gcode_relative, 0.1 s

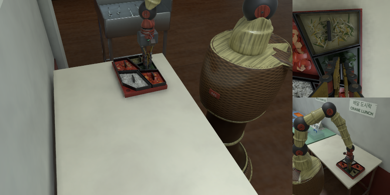R 333 -342 50, 0 0 -100, -94 34 0, 6. Base. Camera 983 460 745, -47 -58 -67, -78 62 0

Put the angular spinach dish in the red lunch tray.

G91 G1 X0.2 Y-0.3 Z-0.3 A0.0 B0.0 C0.0 S29.0
